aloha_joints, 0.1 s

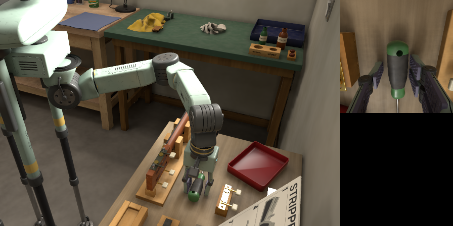R joints -14 101 85 90 79 95 30, 691 -293 22, 0 0 -100, -96 29 0, 44. Torso joints 617. Base. Camera 626 -892 689, -3 82 -57, 100 5 3
[-0.237, 1.765, 1.477, 1.564, 1.376, 1.663, 0.520, 0.37, 0.617, 0.000, 0.000, 0.000]

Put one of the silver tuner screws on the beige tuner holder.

[-0.234, 1.786, 1.458, 1.550, 1.357, 1.684, 0.524, 0.37, 0.617, 0.000, 0.000, 0.000]
